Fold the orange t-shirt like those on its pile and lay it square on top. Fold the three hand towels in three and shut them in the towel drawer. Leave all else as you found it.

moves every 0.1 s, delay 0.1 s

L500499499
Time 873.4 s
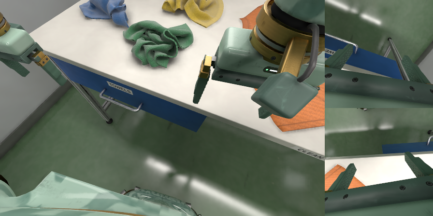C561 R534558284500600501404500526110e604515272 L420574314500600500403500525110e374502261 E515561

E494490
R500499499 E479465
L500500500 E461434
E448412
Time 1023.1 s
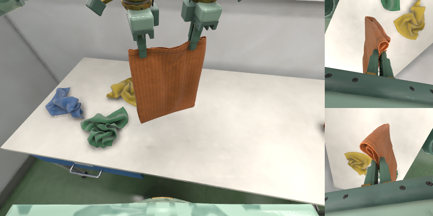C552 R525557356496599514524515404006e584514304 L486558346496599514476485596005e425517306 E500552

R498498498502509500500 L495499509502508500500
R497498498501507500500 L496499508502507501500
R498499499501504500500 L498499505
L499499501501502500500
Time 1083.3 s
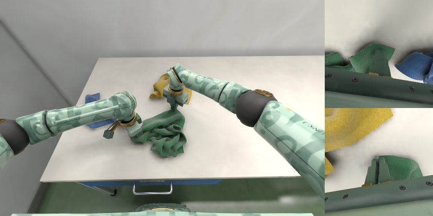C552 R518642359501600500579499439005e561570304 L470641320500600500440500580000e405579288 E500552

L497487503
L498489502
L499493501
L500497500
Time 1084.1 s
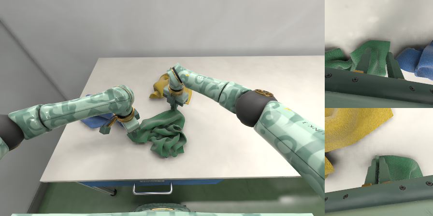C552 R518642359501600500579499439005e561570304 L468636321501600498438502578034e404576289 E500552

L492506504493491493500
L493505503494492494500
L496503502496495497500
hold
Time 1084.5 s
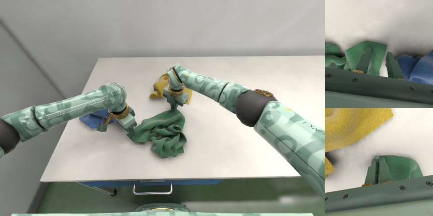C552 R518642359501600500579499439005e561570304 L466638322510599490430514570034e401577287 E500552

L500500500
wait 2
L500504500
L500509500
L500512500
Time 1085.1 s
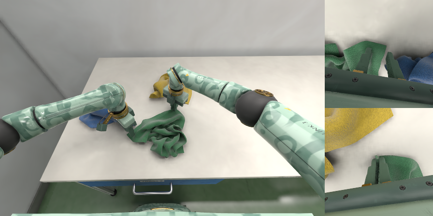C552 R518642359501600500579499439005e561570304 L465639322510599490430514570034e402578286 E500552

L500511500
L500507500
hold
hold
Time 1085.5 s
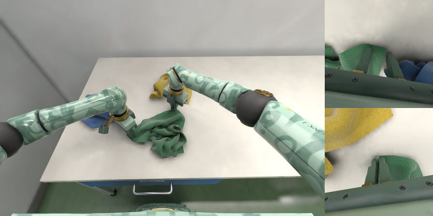C552 R518642359501600500579499439005e561570304 L465643322510599490430514570034e402579286 E500552

L500501500
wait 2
L500501500500500499497
hold
L500501500500500500497
hold
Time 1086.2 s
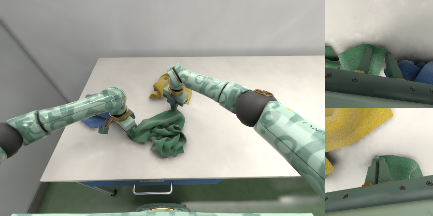C552 R518642359501600500579499439005e561570304 L465643322510599491430514570028e402579285 E500552

L501501500500500500497
hold
L501501499500500500497
hold
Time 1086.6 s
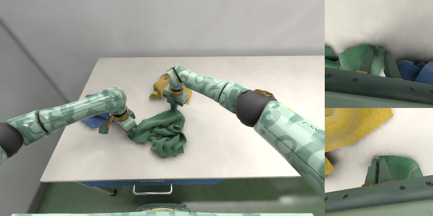C552 R518642359501600500579499439005e561570304 L465643322510599491430514570022e402579286 E500552

L500501500500500500497
hold
L500500500499500499497
hold
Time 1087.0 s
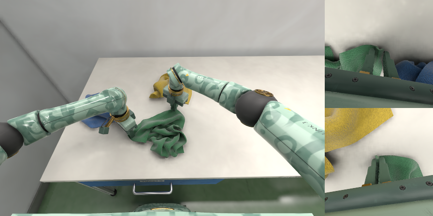C552 R518642359501600500579500439005e561570304 L466643322510599490430514570016e402579286 E500552

L500500500500499500497
hold
L500500500500500500497
hold
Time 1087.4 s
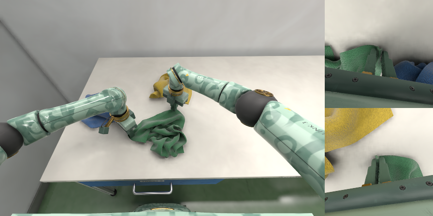C552 R518642359501600500579499439005e561570304 L466643322510599490430514570011e402579285 E500552

L500501500500500500497
hold
L500501500501500500497
hold
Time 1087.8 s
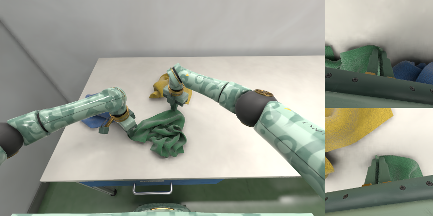C552 R518642359501600500579500439005e561570304 L466643322511599490430515570004e402579285 E500552

hold
hold
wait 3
R500490500500504500500 L500489498502502502500
R499479500500509500500 L501478497504504504500
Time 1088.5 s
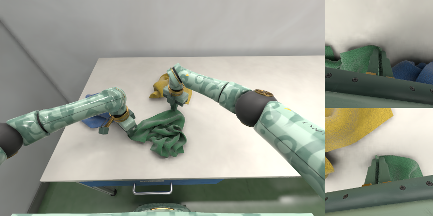C552 R517641359501600500578499437005e562569304 L466642322510599492431513571004e402579285 E500552

R499472499500511500500 L502471496504506505500
R498471498500511500500 L502471495504506505500
R498471499500511500500 L501471496505505504500
R499472499500511500500 L501472497505505504500
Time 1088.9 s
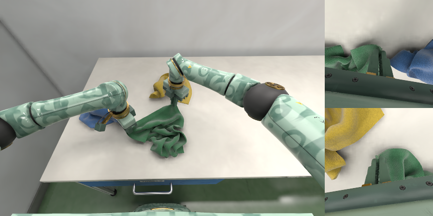C552 R517629359500600501566500425005e565564306 L466630321503600498436503577004e400572289 E500552

R503469496501510501500 L502470500504507504500e502485509
R508466493502509502500 L503467504503508503500e504483510
R511465491502508502500 L504465506503508502500e504480511
R512465491503508502500 L503465506503508502500e503478511
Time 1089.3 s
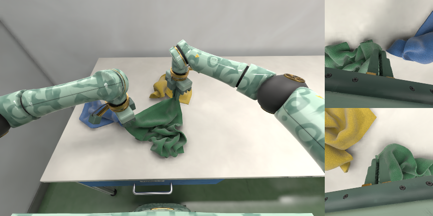C552 R519615357498600504556504417005e574559307 L467616322499600504444496583004e401565293 E500552

R511465491503508502500 L502465505503508502500e503478510
R511464491503508501500 L503464506504508502500
R511465490502507501500 L503465506504508503500
R511464490503508502500 L503465506504508503500
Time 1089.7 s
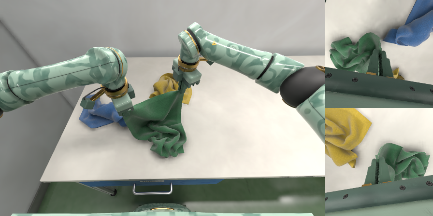C552 R524600353497600509546510412005e584553306 L469601325497600509454490588004e402555297 E500552

R511465491503508502500e517489496 L503465506503508502500
R511465491503508502500 L503465506503508502500
R511465491503508501500 L503465506504508502500
R511464492503508501500 L503464506504508502500e504478504
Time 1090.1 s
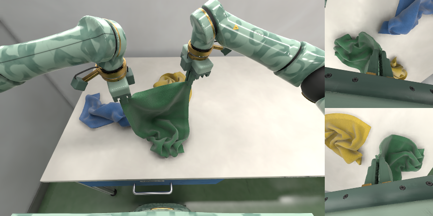C552 R528586349495599515534516407005e591547304 L470586328495599515465485593004e404544299 E500552

R509462495504507502500 L503462509505507502500e506479504
R507460498506507502500 L503461513506507502500
R506460499507507501500 L503460514507507502500
R506460499507507501500 L503460514508507501500
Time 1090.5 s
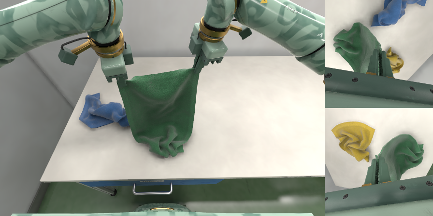C552 R532569348495597523524524406005e595539303 L471570333494597523476476594004e407534301 E500552

R506460499507507501500 L503460513508507501500
R506461499507507501500e505472495 L503461514507507501500
R506460499507507501500 L504460514507507502500
R506460499507507501500 L504459514508507502500e509484501
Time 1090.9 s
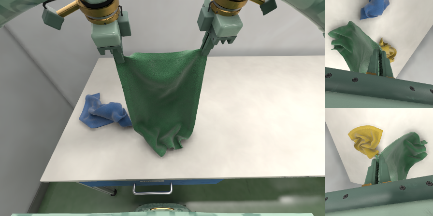C552 R534552348496594534514534407005e597528301 L473553339496594533486467593004e410525301 E500552

R506459499507507501500 L503459514508507501500e508488501
R506461500507507501500 L503461513508507501500
R504463501507505501500e501472491 L502463511508505501500
R501466503508503500500 L501466508508503501500
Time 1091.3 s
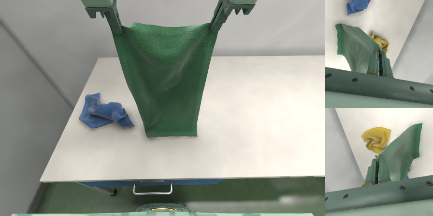C552 R537535348498590543505543410005e598517298 L474536344498590543495457590004e413519301 E500552

R500467503508502500500 L500468507508502500500e501481494
R499468504508502501500 L500468507508502500500e501482494
R500467504508502501500 L500467507509502500500e504488497
R500467503509502500500 L500468507509501500500
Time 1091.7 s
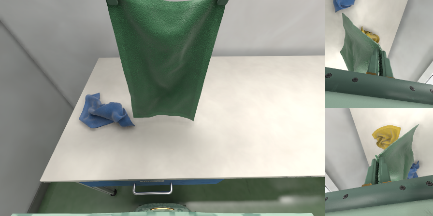C552 R537522350499585553502553415005e596509296 L474522348499585553498447585004e415512299 E500552

R500467503509502500500 L500467507508501500500
R500470503508502500500 L500469506507502500500
R500481502 L500480504505501500500
hold
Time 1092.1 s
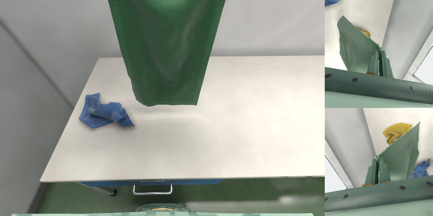C552 R537510351500579561500561421005e594503294 L474511350500579561499439579004e417508298 E500552

hold
L500500499501500500500
hold
hold
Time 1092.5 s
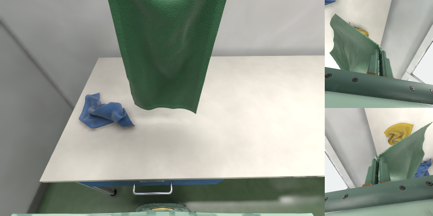C552 R537510351500579561500561421005e594503294 L474510350500579562499438579004e417508298 E500552

R500499499
hold
hold
hold
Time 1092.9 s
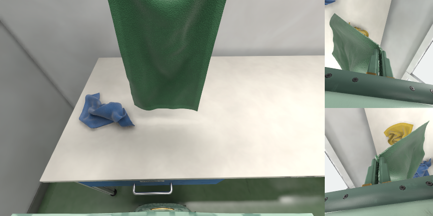C552 R537510351500579561500561421005e594503294 L474511350500579562499438579004e417508298 E500552

hold
hold
hold
B500499500
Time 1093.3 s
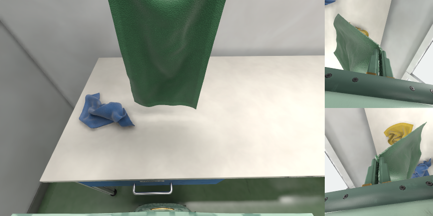C552 R537510351500579561500561421005e594503294 L474511350500579562499438579004e417508298 E500552

B500495500
B500488500
B499480501
B499473501
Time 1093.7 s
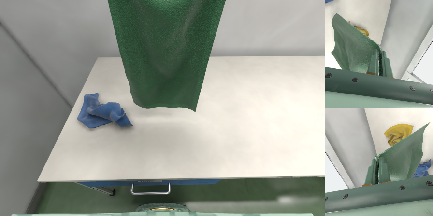C552 R537510351500579561500561421005e595503294 L474511350500579562499438579004e418508298 E500552

L502499499 B499467501
B498462501
B498457501
B498451501
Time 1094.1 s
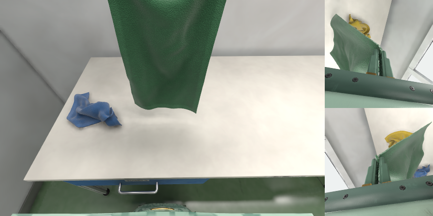C552 R537510351500579561500561421005e595503294 L474511350500579562499438579004e417508298 E500552

B498447502
B498443502
B498442501
B498441501
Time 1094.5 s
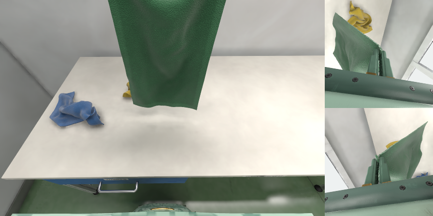C552 R537510351500579561500561421005e594503294 L474511350500579562499438579004e417508298 E500552

B497440502
B497440502
B498442502
B498444501
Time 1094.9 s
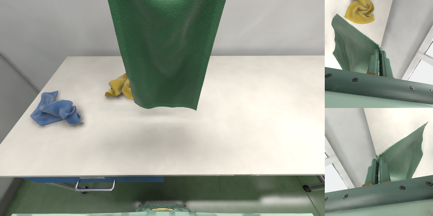C552 R537510351500579561500561421005e594503294 L474510350500579562499438579004e417508299 E500552

B498447501
B498450502
B498455502
B498460501
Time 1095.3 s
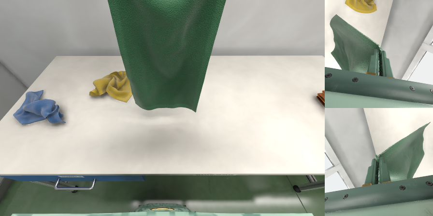C552 R536510351500579561500561421005e594503294 L474511350500579562499438579004e416508298 E500552

B499467500
B499473501
B499479501
B500486500
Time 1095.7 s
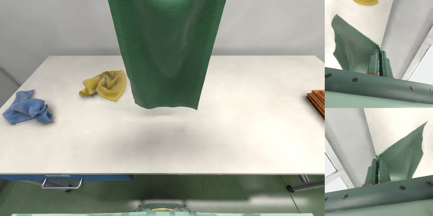C552 R536510351500579561500561421005e594503294 L474511350500579562499438579004e417508298 E500552

hold
hold
hold
hold
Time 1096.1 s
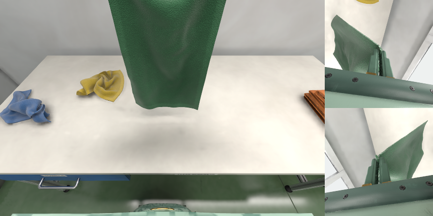C552 R537510351500579561500561421005e595503294 L474511350500579562499438579004e417508298 E500552

hold
hold
hold
hold
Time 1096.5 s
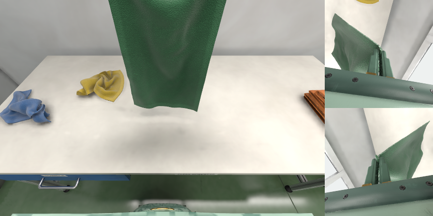C552 R537510351500579561500561421005e594503294 L474511350500579562499438579004e417508298 E500552

hold
hold
hold
hold
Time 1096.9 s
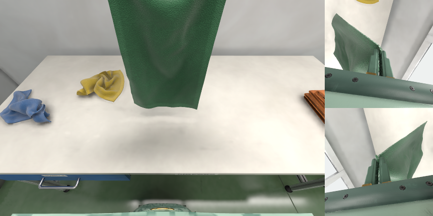C552 R537510351500579561500561421005e594503294 L474511350500579562499438579004e417508298 E500552

R499499508501500500500 L498499508501500500500
R499499517 L497498517502500500500
R499499523502500500500 L496499523
R499499522 L496499523502500500500
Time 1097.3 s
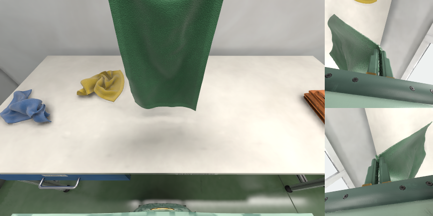C552 R536510357500578562500562422005e592504295 L472510357500578562499438578004e419510300 E500552

R499498521503500500500e493498502 L497498521503500500500
R499498521 L497497520503500500500
R499497520503500501500 L497498520503500500500
R499498521 L496498522
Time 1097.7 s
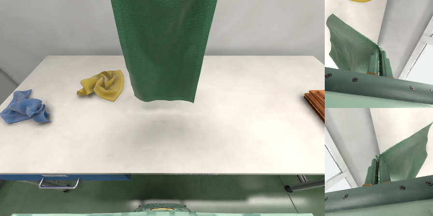C552 R536509366500577564500564423005e588504297 L471510366500577564500436577004e423514303 E500552

R499498521502500500500 L496499522502500500500
R499498521503500500500 L496498521503500500500
R499498521503500500500 L496498521
R499498520 L497498519503500500500
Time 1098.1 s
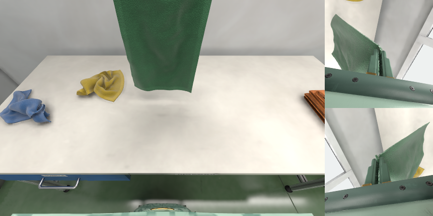C552 R535509375500575566500566425005e583505299 L469510375500575566500434575004e428516304 E500552

R499499513502500500500 L498498512
hold
L500498499
R501498498500500500500
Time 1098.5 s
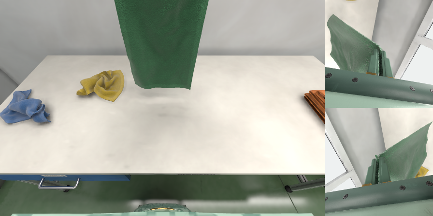C552 R535509379500574567500567426005e581505300 L469509379500574567500433574004e429517305 E500552

hold
R500500499
hold
hold
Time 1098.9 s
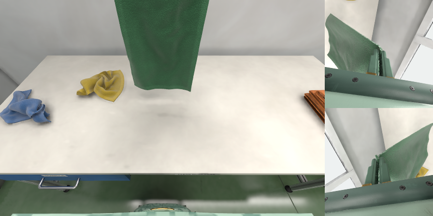C552 R535509379500574567500567426005e581505300 L469509379500574567500433574004e429517305 E500552

hold
hold
L500499499
L500498499
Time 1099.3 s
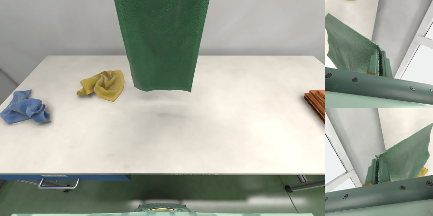C552 R535509379500574567500567426005e581505300 L469509379500574567500433574004e429517305 E500552

hold
hold
hold
R500501500 L500501499
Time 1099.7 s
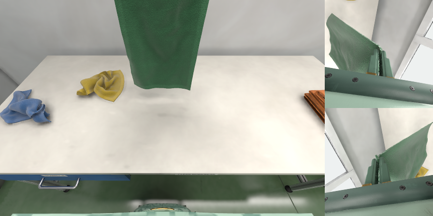C552 R535509379500574567500567426005e581505300 L469509379500574567500433574004e429516305 E500552

R500507501e501504500 L501508500500500500500e500508502
R500516501500500500500e503510501 L500516501e498514504
R500522501e504516503 L500522502e495518504
R500520500e505517503 L500520500e492516503
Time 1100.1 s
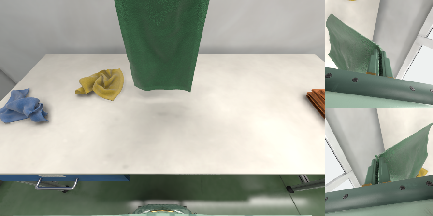C552 R535509377500575567500567425005e582503298 L469510377500574567500433574004e428516304 E500552

R500514498e504512501 L500515497e493511502
R500503496 L500504496e494500499
L500498496
hold
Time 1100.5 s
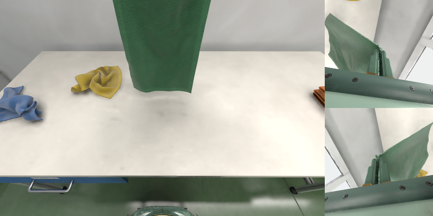C552 R535508375500574567500567426004e583501296 L469508374500574567500433574004e425513302 E500552

hold
L500501501
hold
hold
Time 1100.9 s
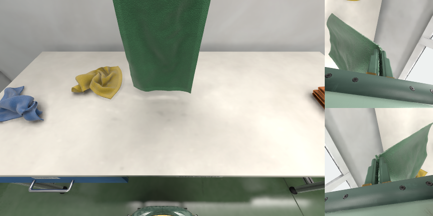C552 R535508375500575567500567425005e583502296 L469509374500574567500433574004e425513302 E500552

R500504492 L500504493
R500509487 L499509488
R500510485 L498511486
R500510485 L499511485
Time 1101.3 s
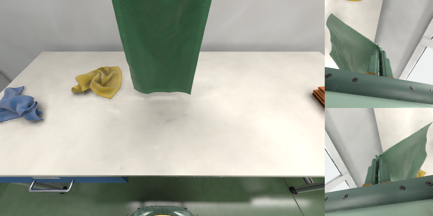C552 R535511371500574567500567426005e587503296 L469512371500574567500433574004e421515302 E500552

R500512482499500500500 L499513483498500501500
R500515480497500500500 L500515480497500501500
R500515479496500500500 L500516478496500500500
R500516478496500500500 L499516478496500500500
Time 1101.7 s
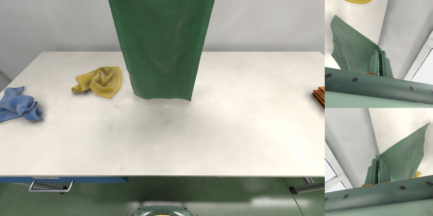C552 R535517363500576565500565424005e592505295 L468518363499576565500435576004e415517300 E500552

R500518477496500500500 L499518478495500500500
R500522476495500500500 L500521477495500500500
R501523476495500500500 L500523476495500500500
R500523476495500499500 L500523476495500500500
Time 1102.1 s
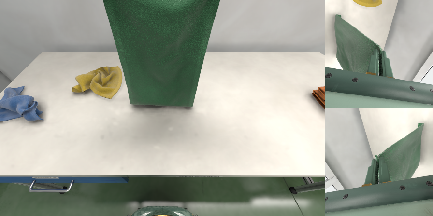C552 R535526354500580560500560420005e597508294 L468527354500580560500440580004e409518298 E500552

R500523476494500499500 L500523476494500500500
R500523476494500500500 L499522476494500500500
R501523476494500500500 L500523476494500500500e492505497
R501523476494500500500 L500524476494500500500
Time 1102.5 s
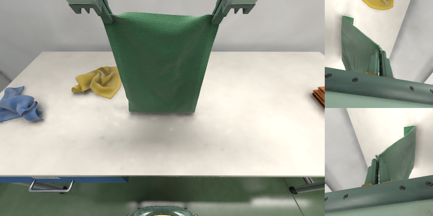C552 R535536344500584554501554416005e601511293 L468537343500584554500446584004e405519296 E500552

R500523476493500500500 L499524476493500501500
R500523476493500500500 L499523476493501500500
R500523476494500500500 L500523476494501500500
R500523476494500500500 L500524476494500500500
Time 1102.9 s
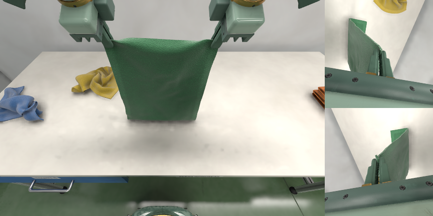C552 R535547334500588547500547412005e604516293 L468547333500588547500453588004e401521294 E500552

R500523476493500500500 L500523476493500500500
R500523475493500500500 L499523476493500500500
R500524475493500500500 L499523476493500500500
R500523476494500500500 L500524476493500501500e496508500
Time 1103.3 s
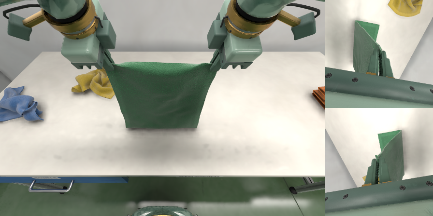C552 R535557323500592539500539408005e605521294 L468557323500592539500461592004e399523293 E500552

R501523476494500500500 L500523476494500501500e498510501
R501523476493500500500 L500523476494500500500
R500523476493500500500 L500523476493500500500
R500524476493500500500 L499524476492500500500
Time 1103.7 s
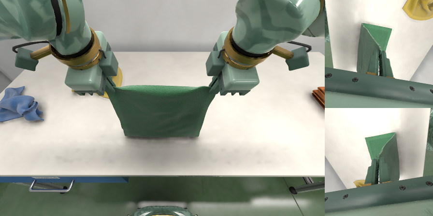C552 R535567314500595530500530405005e607527295 L468568314500595530500470595004e398528294 E500552

R500524476492500500500 L499524476492500500500
R500524476492500500500 L500524476492500500500
R500523476492500500500 L500523477493500500500
R500523476492500500500 L500523476493500500500
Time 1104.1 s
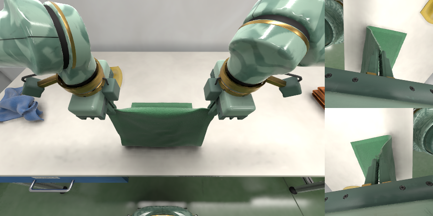C552 R535578304500598520500520402005e607534296 L468578304500598520500480598004e397532294 E500552

R500523476493500500500 L499523476492500500500
R500524475493500500500 L500524476492500500500
R501523476492500500500 L500523476493500500500e499519501
R501522477492500500500 L500523476493500500500
